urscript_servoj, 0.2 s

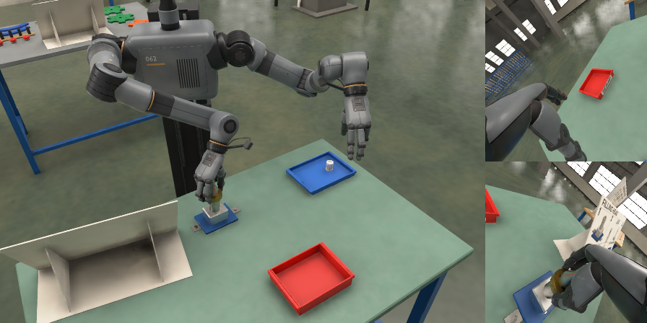R joints 100 12 -103 103 71 -90 151, 458 111 118, 1 0 -100, 80 -60 1, 44, tips 20 15 124, 26 76 125, 6 75 124, -13 41 58. L joints -6 57 34 117 64 -89 4, 462 519 284, 1 1 -100, -100 0 -1, 96, tips 17 13 122, 29 -106 123, 6 -107 125, -13 -40 67. Torso joints 703. Base. Camera 1374 170 960, -78 3 -62, 6 100 -3
servoj([1.7455, 0.2143, -1.8019, 1.7972, 1.2386, -1.5654, 2.6410]) # right
rq_move(137) # right
set_thumb([0.020, 0.015, 0.124]) # right
set_index([0.026, 0.076, 0.125]) # right
set_middle([0.006, 0.075, 0.124]) # right
set_ring([-0.013, 0.041, 0.058]) # right
servoj([-0.1082, 0.9922, 0.6010, 2.0473, 1.1129, -1.5541, 0.0759]) # left
rq_move(0) # left
set_thumb([0.017, 0.013, 0.122]) # left
set_index([0.029, -0.106, 0.123]) # left
set_middle([0.006, -0.107, 0.125]) # left
set_ring([-0.013, -0.040, 0.067]) # left
set_torso([0.703])
set_base([0.000, 0.000, 0.0000])

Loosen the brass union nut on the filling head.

servoj([1.7819, 0.3051, -1.8750, 1.9244, 1.0571, -1.3953, 2.4498]) # right
rq_move(175) # right
set_thumb([0.018, 0.047, 0.116]) # right
set_index([0.025, 0.059, 0.121]) # right
set_middle([0.006, 0.059, 0.119]) # right
set_ring([-0.013, 0.041, 0.057]) # right
servoj([-0.1067, 0.9935, 0.5998, 2.0456, 1.1130, -1.5541, 0.0760]) # left
set_base([0.000, 0.000, 0.0003])
